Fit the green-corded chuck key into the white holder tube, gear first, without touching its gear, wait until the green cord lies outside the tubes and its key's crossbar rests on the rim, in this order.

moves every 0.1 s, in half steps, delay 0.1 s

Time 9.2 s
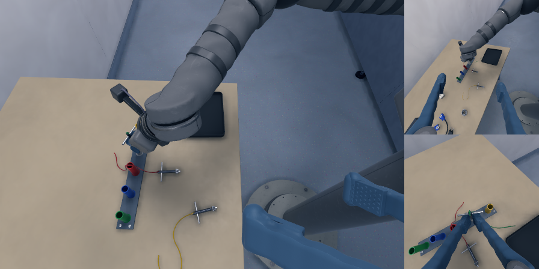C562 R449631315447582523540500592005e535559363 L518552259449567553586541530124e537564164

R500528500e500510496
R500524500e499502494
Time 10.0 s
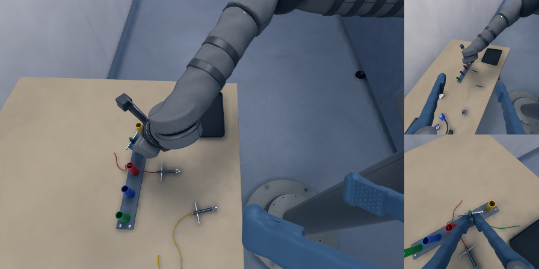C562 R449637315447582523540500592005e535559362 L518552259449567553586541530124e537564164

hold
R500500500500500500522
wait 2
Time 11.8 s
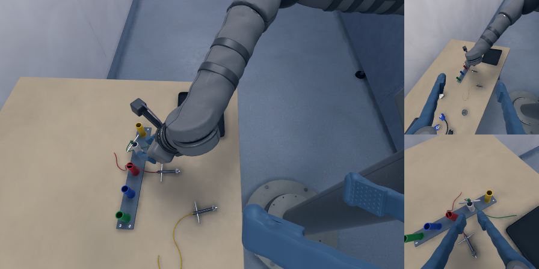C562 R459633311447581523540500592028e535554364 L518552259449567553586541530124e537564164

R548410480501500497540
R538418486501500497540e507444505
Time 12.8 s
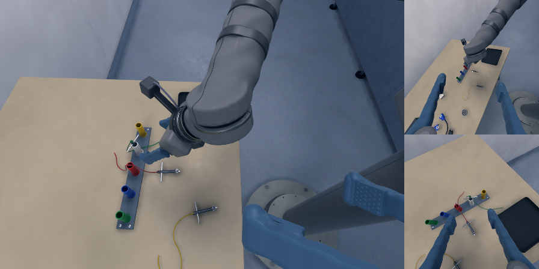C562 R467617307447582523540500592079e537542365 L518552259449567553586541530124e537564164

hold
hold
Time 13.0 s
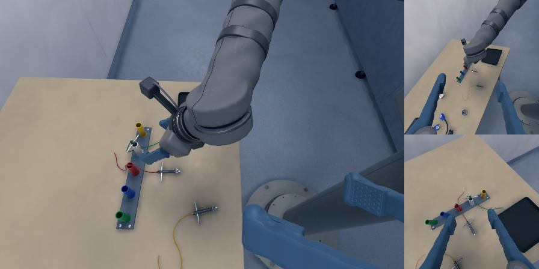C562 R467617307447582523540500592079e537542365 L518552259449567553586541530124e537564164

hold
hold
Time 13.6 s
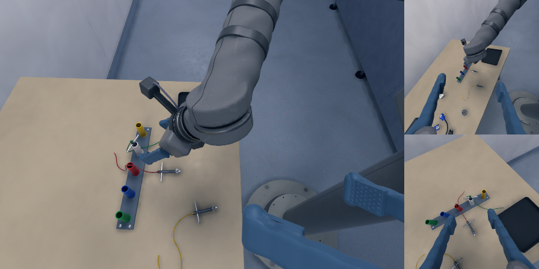C562 R467617307447582523540500592079e537542365 L518552259449567553586541530124e537564164

hold
hold
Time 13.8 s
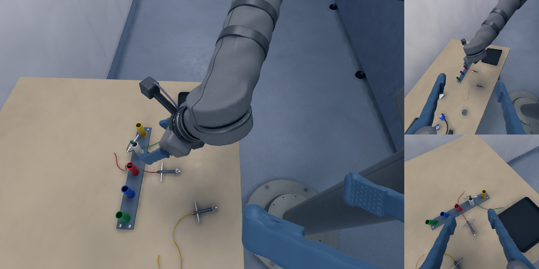C562 R467617307447582523540500592079e537542365 L518552259449567553586541530124e537564164

hold
hold
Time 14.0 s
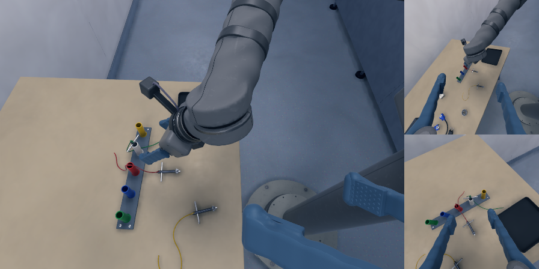C562 R467617307447582523540500592079e537542365 L518552259449567553586541530124e537564164

hold
hold
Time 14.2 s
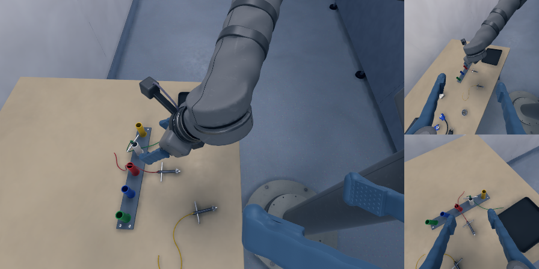C562 R467617307447582523540500592079e537542365 L518552259449567553586541530124e537564164

done
